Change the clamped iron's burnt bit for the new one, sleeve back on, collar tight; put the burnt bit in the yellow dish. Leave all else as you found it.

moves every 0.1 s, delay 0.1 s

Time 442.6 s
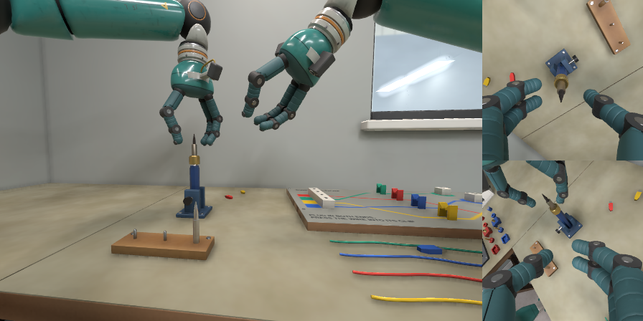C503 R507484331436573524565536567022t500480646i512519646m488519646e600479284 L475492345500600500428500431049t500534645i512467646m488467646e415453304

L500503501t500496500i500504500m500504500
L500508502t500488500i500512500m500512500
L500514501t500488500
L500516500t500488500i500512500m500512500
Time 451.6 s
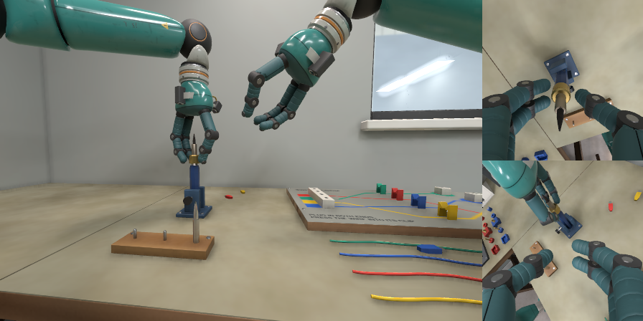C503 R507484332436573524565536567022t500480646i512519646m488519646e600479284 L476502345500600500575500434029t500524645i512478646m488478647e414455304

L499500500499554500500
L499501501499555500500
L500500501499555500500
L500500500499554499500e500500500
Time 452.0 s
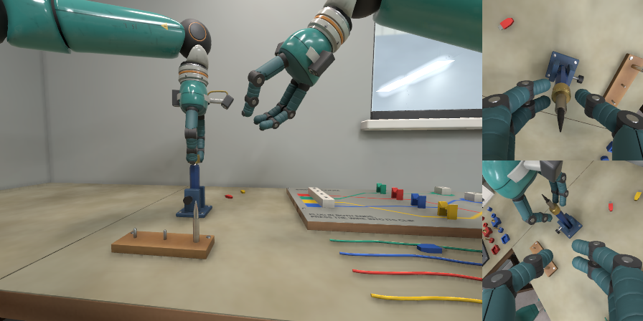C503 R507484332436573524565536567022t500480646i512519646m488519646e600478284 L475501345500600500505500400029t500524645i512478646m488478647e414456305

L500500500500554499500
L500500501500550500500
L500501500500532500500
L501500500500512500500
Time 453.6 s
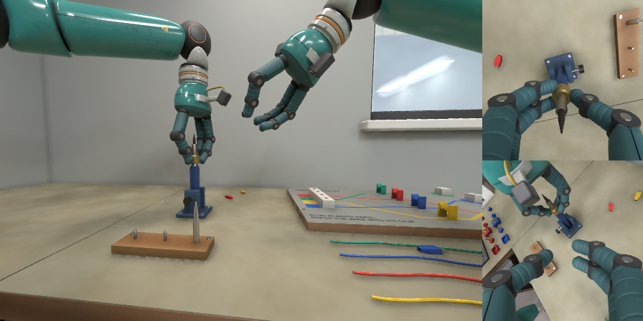C503 R507484333436573524565536566022t500480646i512519646m488519646e600479286 L475502347500600500477500403012t500516644i512487645m488487645e414457306

L501499499500445500500
L500499500500446500500
L500499500501446500500
L500499500501445500500
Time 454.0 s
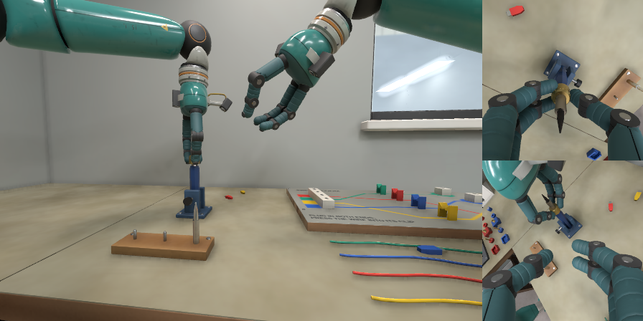C503 R507484331436573524565536567022t500480646i512519646m488519646e600479284 L475502345500600500546500411012t500515644i512486646m488487646e414456304

L500499500500445500500e501492499
L500499500500446500500
L500499500500446501500
L500499500500446501500
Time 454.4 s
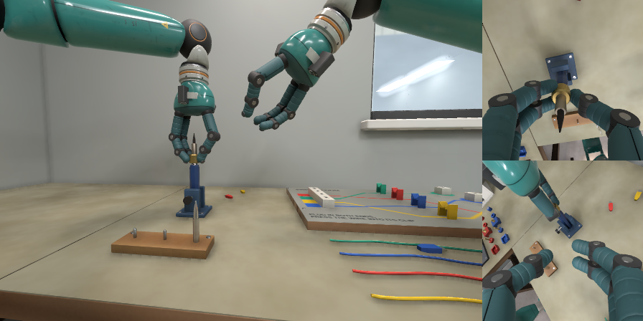C503 R507484332436573523565536566022t500480646i512519646m488519646e600479284 L476502345500600500596500472012t500515644i512486646m488487646e414453304

L500499499501446500500
L500499499501445500500
L500499500500446500500
L500499500500446500500
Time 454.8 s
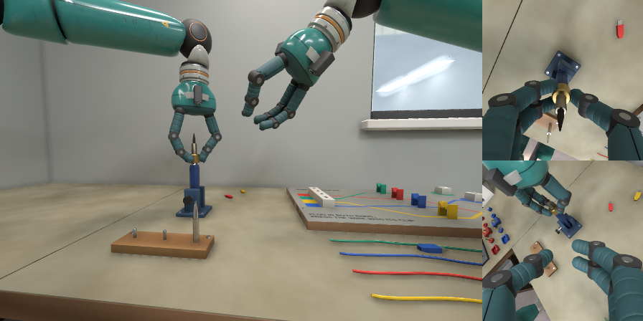C503 R507484332436573524565536567022t500480646i512519646m488519646e600478284 L476501345500600500587500549012t500516645i512486646m488488646e414452303

L500499499500446500500e500493499
L500499499500446501500
L500499499501445501500
L500499499501446500500
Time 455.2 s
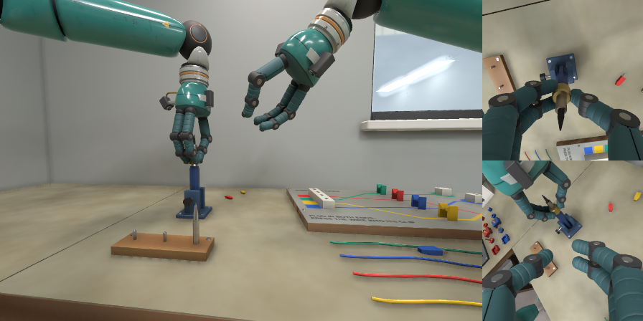C503 R507484333436573524565536566022t500480646i512519646m488519646e600479285 L476502347500600500525500597012t500516645i512486646m488488646e414450305

L500499499500446500500
L500499499500446500500e501493498
L500499499500446500500
L500499499501445500500
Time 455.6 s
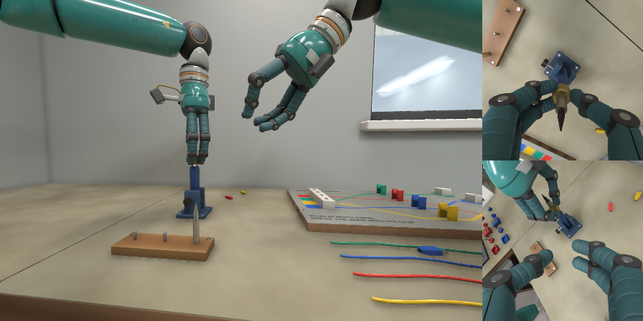C503 R507484333436573524565536566022t500480646i512519646m488519646e600479285 L476502347500600500448500586012t500516645i512486646m488488646e414449304

L500499499501445500500
L500499499500445500500
L500499500500445500500e502492498
L500499500500450500500
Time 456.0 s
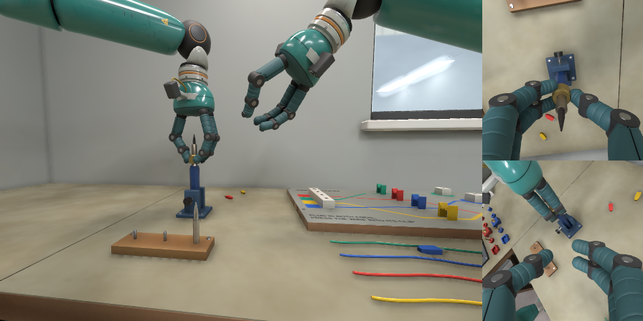C503 R507484333436573524565536566022t500480646i512519646m488519646e600479286 L475502347500600500402500522012t500516645i512487646m488488646e414446304

L500499500500468500500
L500499500500488500500
hold
hold
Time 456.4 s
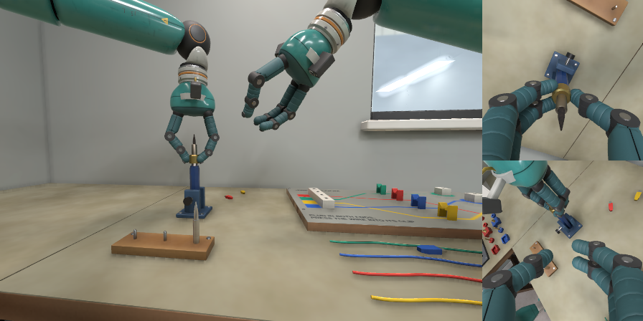C503 R507484332436573524565536567022t500480646i512519646m488519646e600479284 L475502345500600500404500474012t500516645i512486646m488488646e414444301

hold
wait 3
L501499500500501500500t500494498i500505498m500504499
L501499500500504500500t500499500i500501500m500501500
L501499500500510500500t500501500i500498500m500499500
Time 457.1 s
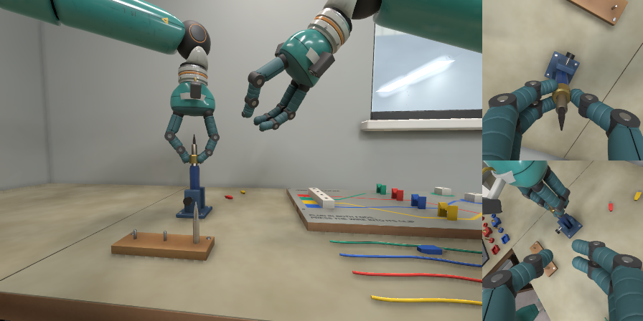C503 R507484333436573524565536566022t500480646i512519646m488519646e600479286 L475502347500600500403500476013t500516645i512486646m488487646e415444303

L500499500500518500500t500502500i500497500m500497500
L500499500500533500500t500503500i500496500m500496500
L500500500500547500500t500505500i500494500m500492500
L501501500500553500500t500505500
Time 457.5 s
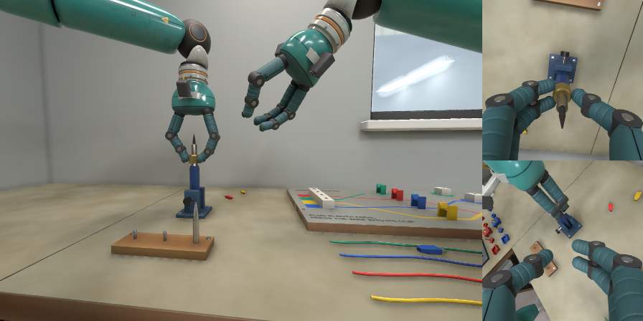C503 R507484331436573524565536567022t500480646i512519646m488519646e600479284 L475501345500600500401500512019t500520645i512483646m488484646e414445302

L501500500499554500500t500503500i500496500
L500500500499554500500e501502501
L500500500500555500500
L500500500500555500500
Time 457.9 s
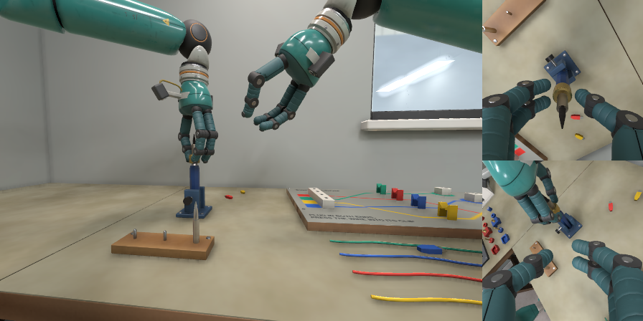C503 R507484331436573523565536567022t500480646i512519646m488519646e600479284 L476501345500600500448500586029t500524645i512478646m488478646e414448302

L500500500499554500500
L501500500499554500500
L501500500500554500500
L500500499500554500500
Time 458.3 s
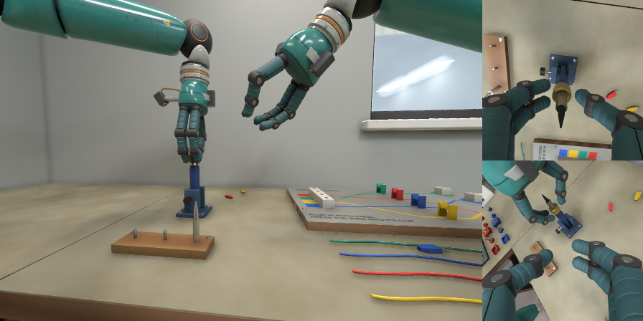C503 R507484332436573524565536567022t500480646i512519646m488519646e600479284 L476501345500600500516500599029t500524645i512478646m488478646e414450303

L500500499499555499500
L500500500499555499500e499501500
L500501500500554500500
L500500499500554500500
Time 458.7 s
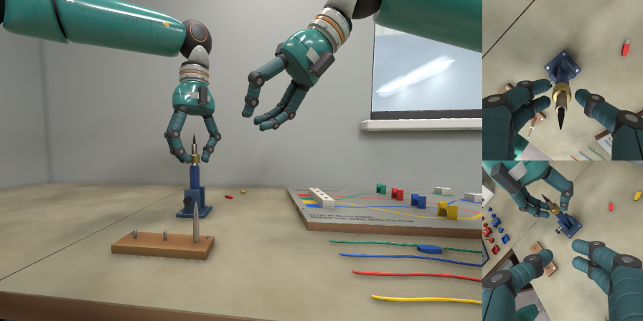C503 R507484332436573524565536567022t500480646i512519646m488519646e600479284 L476501345500600500582500557029t500524645i512478646m488478646e414452304

L500501499499554500500
L500499500499554500500
L500500500500555500500
L499500500500554499500
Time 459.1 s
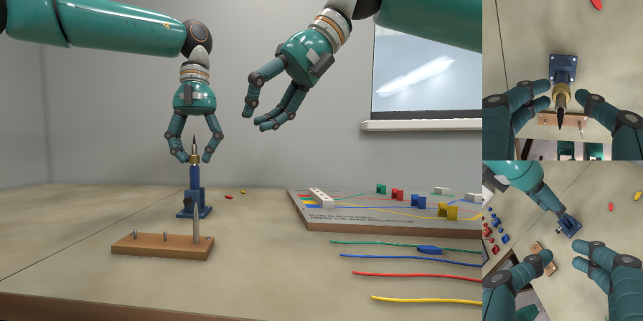C503 R507484331436573524565536567022t500480646i512519646m488519646e600479284 L476501345500600500598500480029t500524645i512478646m488478646e414454304

L499500500499554499500
L500500500499554500500e500501500
L500500500500554500500
L500499500500555500500
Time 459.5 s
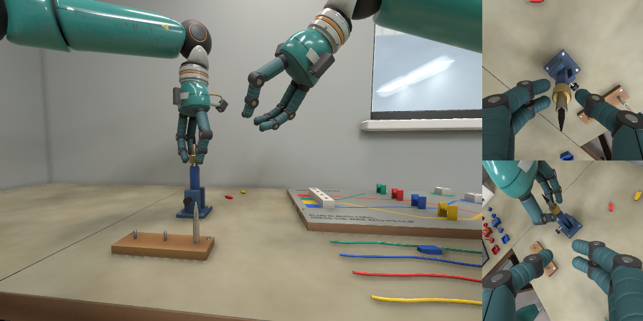C503 R507484333436573524565536566022t500480646i512519646m488519646e600479286 L476501347500600500554500416029t500524645i512478646m488478646e414455306

L499500500499554500500
L500500500499554500500
L500500500499555500500
L500500500500555499500
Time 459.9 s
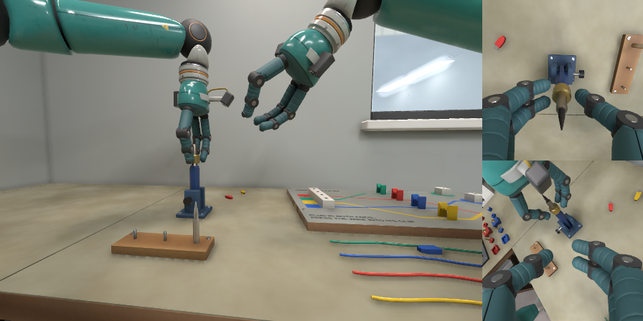C503 R507484331436573524565536567022t500480646i512519646m488519646e600479284 L475501345500600500477500403029t500524645i512478646m488478646e414457305

L500500501500550499500e501500501
L500500501500532500500
hold
L500500500500502500500
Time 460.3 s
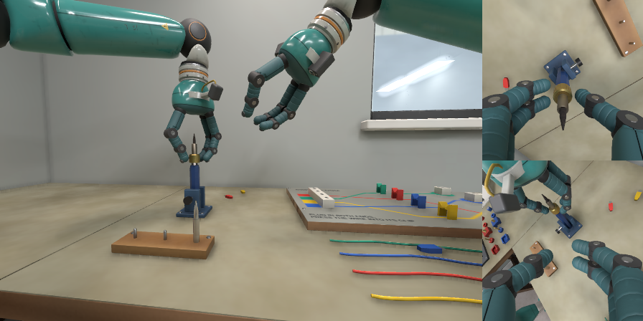C503 R507484333436573524565536566022t500480646i512519646m488519646e600479286 L476501347500600500427500432029t500524645i512478646m488478646e414457307

hold
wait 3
L500501500
hold
hold
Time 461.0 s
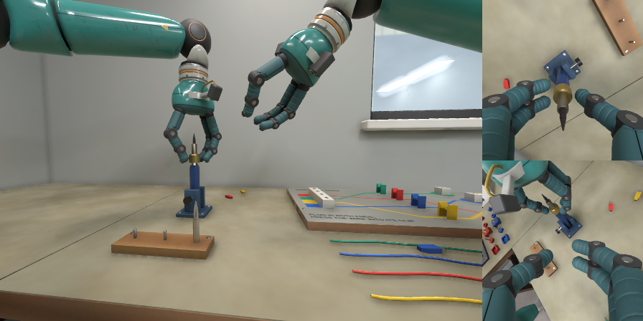C503 R507484332436573524565536567022t500480646i512519646m488519646e600479284 L475501345500600500427500432029t500524645i512478646m488478646e414457305

hold
L500500500500499500500t500492500i500508500m500507500
L500500500500498500500t500498500i500501500m500500501
L500500500500497500500t500494498i500504499m500504499
L500500500500495500500t500495500i500504500m500505500
L500500500500489500500t500498500m500505500
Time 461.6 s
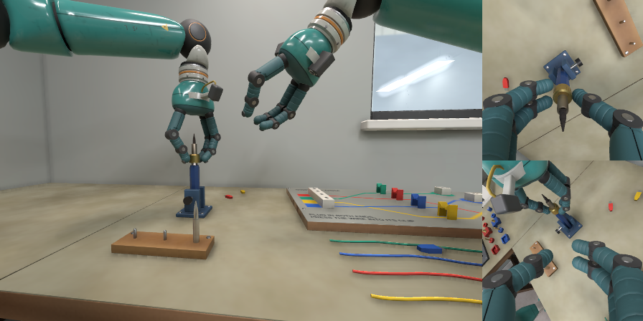C503 R507484332436573524565536567022t500480646i512519646m488519646e600479284 L475501345500600500429500430021t500519645i512481646m488481646e414457305

L500500500500482500500t500502501
L500500500500468500500t500502500i500504500m500505500
L500500499500454500500t500498499i500501500m500501500
L500500499501447501500t500491497i500504498m500504498
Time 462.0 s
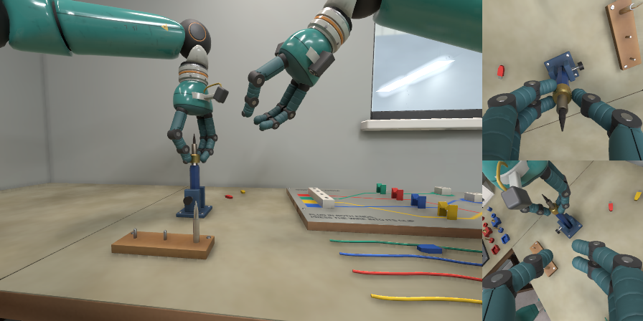C503 R507484332436573524565536567022t500480646i512519646m488519646e600479284 L475501345500600500452500412017t500519646i512485646m488486647e414457305

L500500499501445501500t500486495i500508497m500509496
L501500500501446500500e500495499
L500499500500446500500t500491497i500506498m500507498
L500499500500445500500
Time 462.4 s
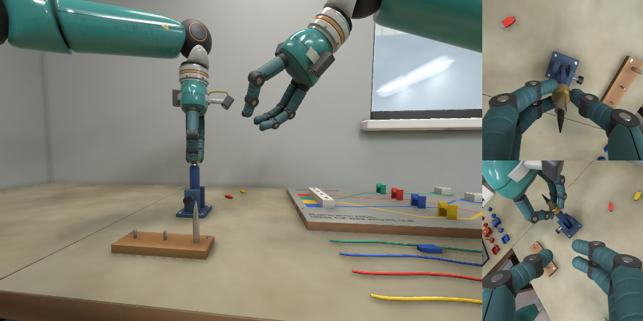C503 R507484332436573524565536567022t500480646i512519646m488519646e600478284 L475501345500600500528500404012t500516645i512487646m488487646e414456304

L500500500501446500500
L500500500501446500500m500507497e500494499
L500500500500445500500
L500499500500445500500
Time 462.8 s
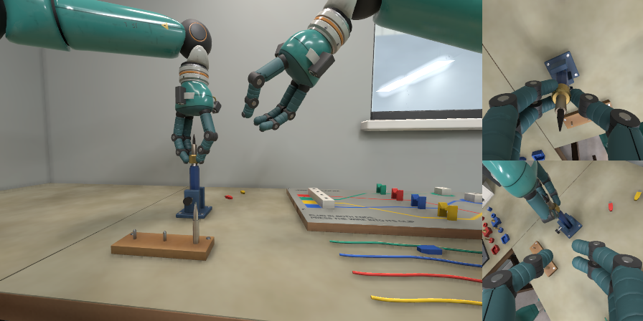C503 R507484331436573524565536567022t500480646i512519646m488519646e600479284 L476502345500600500588500453012t500516645i512487646m488487646e414454304

L500499500501446501500t500491496i500507497
L500500499501446501500t500489496i500508497m500508497
L500500499500446500500t500490496i500507497m500507497
L500499500500445500500t500489496i500508497m500508497e499493498
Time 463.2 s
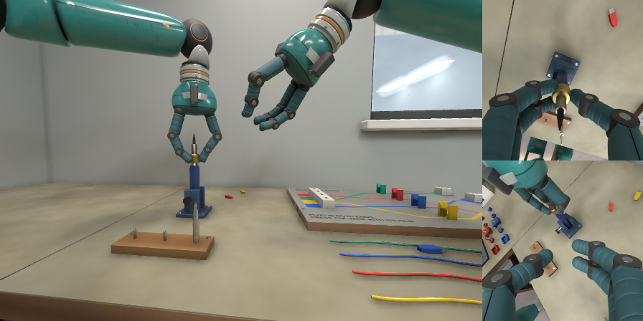C503 R507484331436573524565536567022t500480646i512519646m488519646e600479284 L476501345500600500595500531012t500516645i512487646m488487646e414453304

L500499500501446500500t500487495i500509497m500509497
L500499499501446500500i500510496
L500499499500446500500t500488495i500508497m500508497
L500500500500446500500t500486494i500509496m500509496
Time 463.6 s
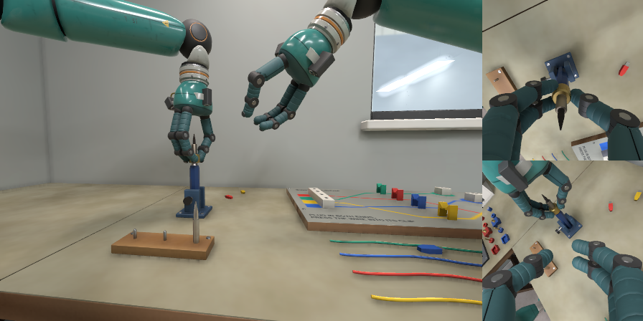C503 R507484331436573524565536567022t500480646i512519646m488519646e600479284 L476501345500600501543500590012t500516645i512487646m488487646e414451303

L500500500500446500500
L500499499500446500500t500489495i500508497m500507497e501492498
L500499499500446500500t500491497i500506498m500505498
L500499500501445501500t500489496m500507498
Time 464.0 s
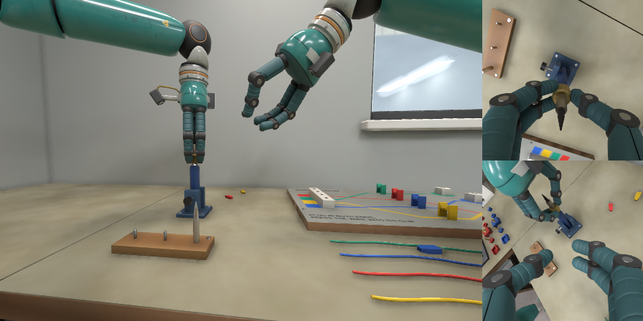C503 R507484333436573524566536566022t500480646i512519646m488519646e600479286 L476501347500600500466500594012t500516645i512487646m488487646e414449305

L500500500501445501500t500491497m500506498
L500500500500445500500
L500499500500445500500t500490496m500507497
L500499500501446500500m500506498e500492497
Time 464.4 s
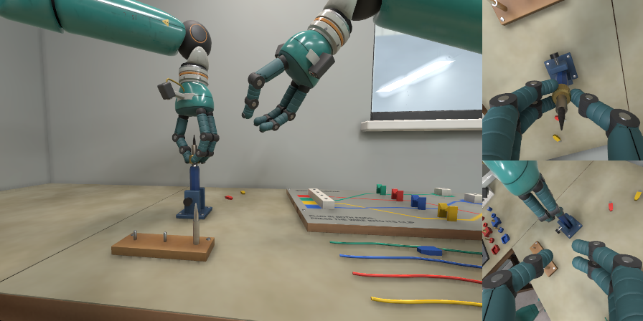C503 R507484331436573524565536567022t500480646i512519646m488519646e600479284 L475502345500600500408500540012t500516645i512487646m488487646e414447302

L500500500501449500500t500491497
L500500500500469500500t500490496
L500500501500488500500t500491496
hold
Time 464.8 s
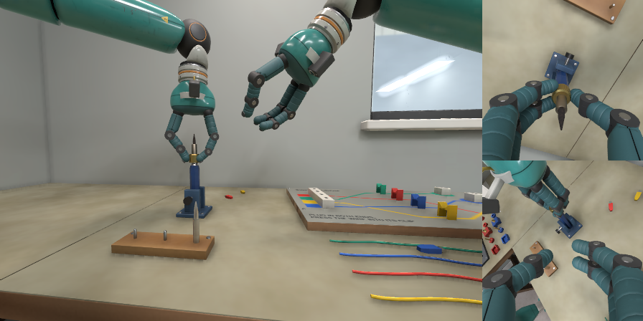C503 R507484332436573524565536567022t500480646i512519646m488519646e600479284 L475501345500600500403500475012t500516645i512487646m488487646e415444301

Lt500490496m500507497
Lt500492497i500505498m500506498
L500500501500502500500t500497499i500502499m500502499
L500500501500505500500t500501500i500499500m500499500
L500500501500511500500t500502500i500498500m500498500
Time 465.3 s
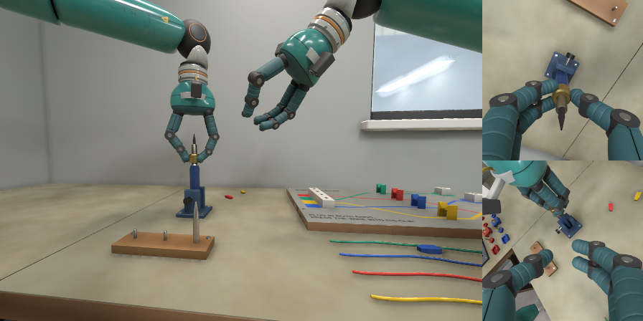C503 R507484332436573524565536567022t500480646i512519646m488519646e600479284 L475501345500600500403500474013t500517645i512487646m488487646e414444301

L500500500500518500500t500503500i500497500m500496500
L500500500500533500500t500504500i500496500m500495500
L500500500500547500500t500505500i500493500m500493500
L501500500499553500500t500503500
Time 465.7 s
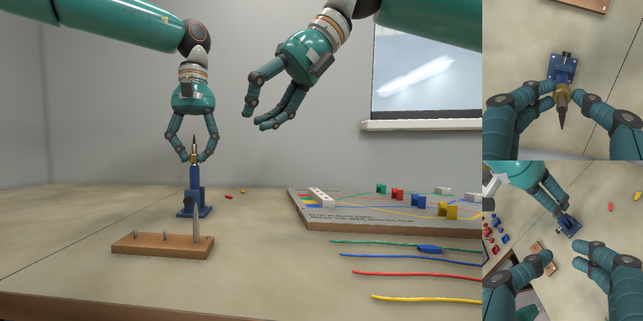C503 R507484332436573524565536567022t500480646i512519646m488519646e600479284 L475501345500600500400500503020t500520645i512483646m488483646e414445302

L501500500499554500500
L501500500500554500500e499502500
L500500500500555500500
L500500500499555500500
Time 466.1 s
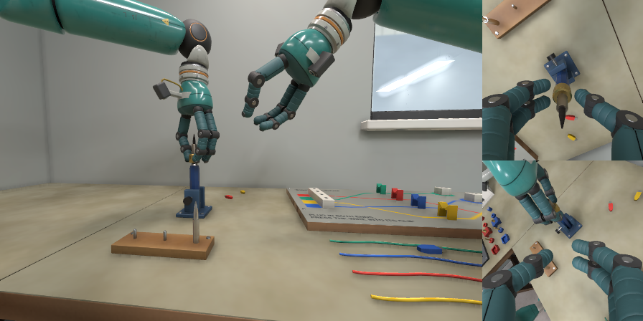C503 R507484332436573524565536567022t500480646i512519646m488519646e600479284 L476501345500600500432500573028t500523645i512478646m488478646e414448302

L501501500499555500500
L501500500500555500500
L500500499500555500500
L500500499499554500500
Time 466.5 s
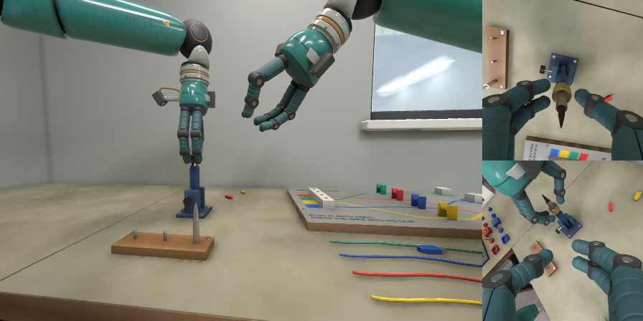C503 R507484331436573524565536567022t500480646i512519646m488519646e600479284 L476501345500600500506500600028t500523645i512478646m488478646e414450303

L500500500499555500500e500502501
L500500500499554500500
L500500499500554499500
L500500499500554499500
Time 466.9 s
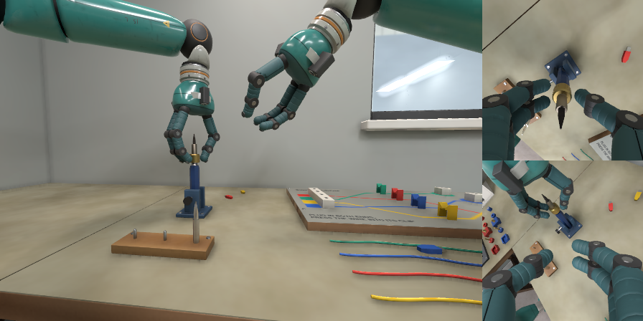C503 R507484331436573524565536567022t500480646i512519646m488519646e600479284 L476501345500600500576500565028t500523645i512478646m488478646e414451304

L499500500499555500500
L500500500499555500500
L500500500500555500500e499502500
L500500499500555500500
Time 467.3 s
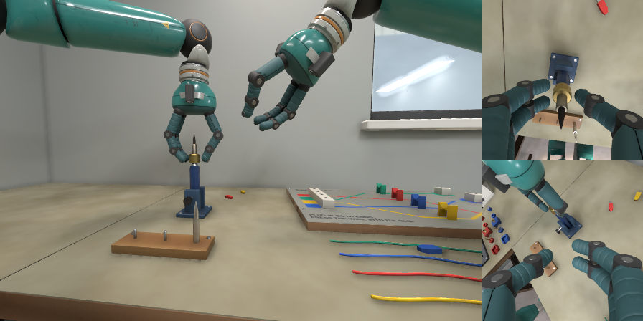C503 R507484333436573524565536566022t500480646i512519646m488519646e600479286 L476501347500600500600500490028t500523645i512478646m488478646e414454306

L500499500499554500500
L500501500499555500500
L499501500499554499500
L499500500499554499500
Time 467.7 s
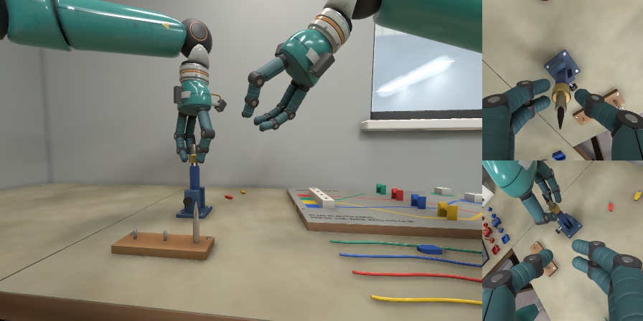C503 R507484332436573524565536567022t500480646i512519646m488519646e600479284 L476501345500600500561500421028t500523645i512478646m488478646e414456304

L500499501500555500500e500501500
L500500500500554500500
L500500500499554500500
L500501500499554500500
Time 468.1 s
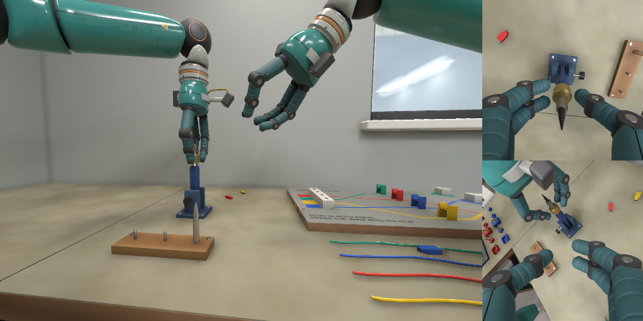C503 R507484333436573524565536566022t500480646i512519646m488519646e600479286 L475501346500600500476500403028t500523645i512478646m488478646e414457306

L500500501500551500500
L500500501500532500500
L500500500
hold
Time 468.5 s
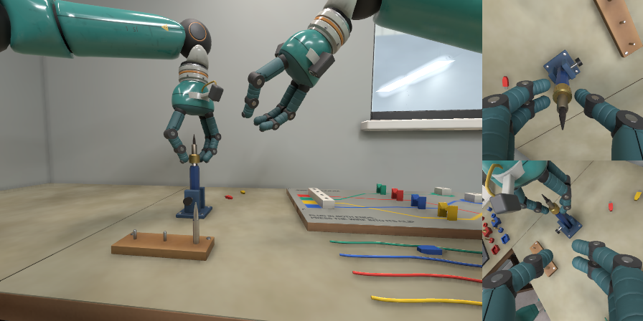C503 R507484331436573524565536567022t500480646i512519646m488519646e600479284 L475501345500600500427500431028t500523645i512478646m488478646e414459305

L500500500500500500500
hold
Lt500496500i500503500m500504500
L500500500500499500500t500489500i500511500m500511500
L500500500500498500500t500492500i500508500m500508500
L500500500500497500500t500497498i500502499m500502499
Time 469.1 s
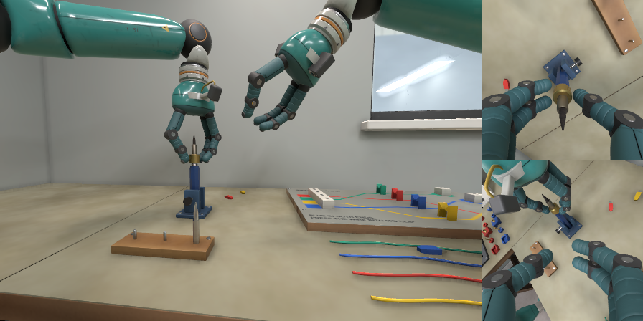C503 R507484331436573524565536567022t500480646i512519646m488519646e600479284 L475501345500600500427500432021t500519645i512481646m488481647e414459305

L500500500500495500500t500493496i500502498m500502498
L500500500500489500500t500488494i500506497m500507497
L501499500500481500500t500488495i500507497m500507497e500495499
L501499500501467500500t500487495i500508497m500508497
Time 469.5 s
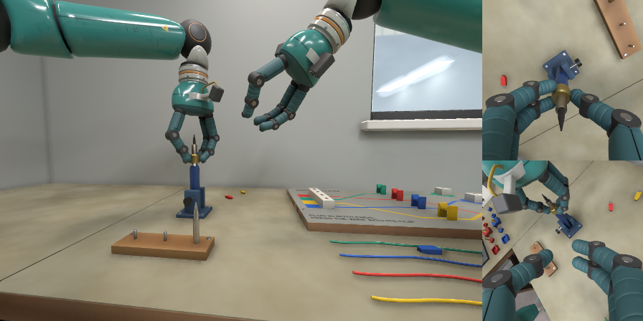C503 R507484333436573524565536566022t500480646i512519646m488519646e600479286 L475502347500600500433500426014t500516644i512485645m488485645e414459307

L501499500501454500500
L501499501501447500500i500507498
L500499501500446500500m500508497
L500499500501446500500
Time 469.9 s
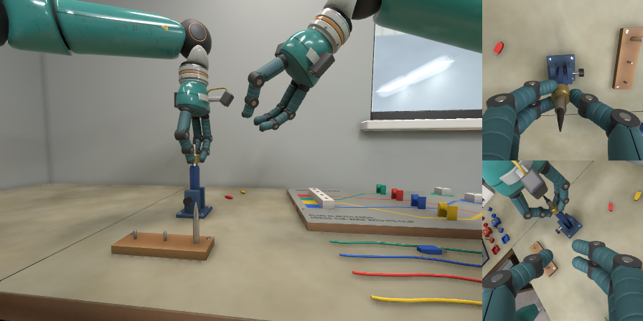C503 R507484331436573524565536567022t500480646i512519646m488519646e600479284 L475502345500600500488500401012t500515644i512486645m488486645e414457305

L500499500501445500500e500494499
L500499500501446500500
L500499500500446500500t500493498i500504499m500505499
L500499500500446500500t500492497i500506498m500506498
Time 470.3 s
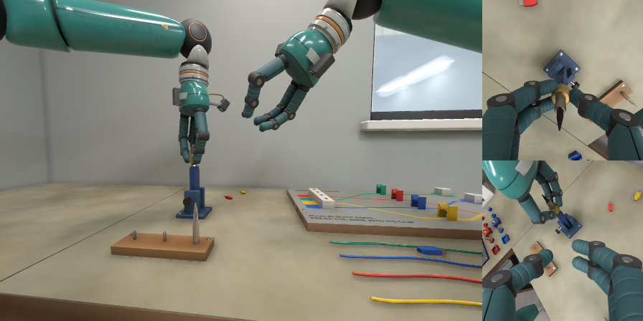C503 R507484331436573524565536567022t500480646i512519646m488519646e600479284 L476502345500600500563500422012t500515644i512486645m488486645e414455304

L500499500500445500500t500490496i500507497m500508497
L499500500501445501500t500488495i500508497m500509496e501493499
L499500500500445501500
L499499499500446500500i500509497m500509497
